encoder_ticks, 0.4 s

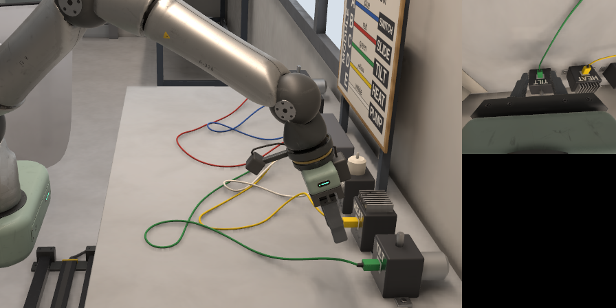R joints 31 41 5 75 8 47 -32, 663 -290 113, 35 0 -94, 0 100 0, 45. Torso joints 487. Base. Camera 411 -1258 643, 8 92 -39, 100 -8 3
2403,2510,2110,2900,2135,2578,1686,45,487,0,0,2048

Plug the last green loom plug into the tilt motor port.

2433,2426,2115,2978,2143,2594,1662,50,487,0,0,2048
